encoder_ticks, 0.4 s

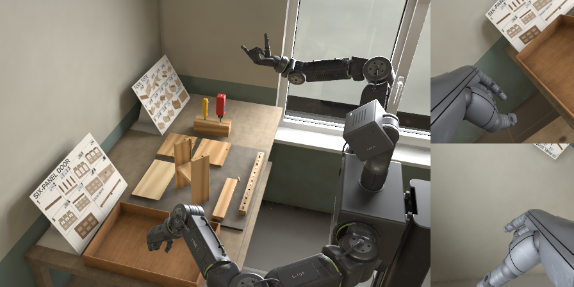R joints 11 135 -27 104 106 47 -128, 507 -489 1505, 53 -14 83, 77 50 -40, 59, tips 13 -11 103, 13 85 105, 6 36 63, -8 33 56, -18 33 50. L joints 90 46 -88 95 62 -69 53, 617 201 1103, -1 1 -100, -100 0 1, 14, tips 13 -21 104, 13 -58 106, 5 -36 63, -9 -34 56, -18 -33 50. Torso joints 806. Base. Camera 222 1004 2134, 22 -78 -58, -96 -29 2
2177,3584,1738,3230,3258,2588,589,59,13,-11,103,13,85,105,6,36,63,-8,33,56,-18,33,50,3077,2574,1047,3124,2749,1266,2653,14,13,-21,104,13,-58,106,5,-36,63,-9,-34,56,-18,-33,50,806,0,0,2048

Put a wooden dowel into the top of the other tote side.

2186,3568,1722,3231,3249,2557,658,60,13,-11,103,13,89,104,6,36,63,-8,33,56,-18,33,50,3078,2574,1047,3124,2749,1266,2653,13,13,-21,104,13,-58,106,5,-36,63,-9,-34,55,-18,-33,50,806,0,0,2048
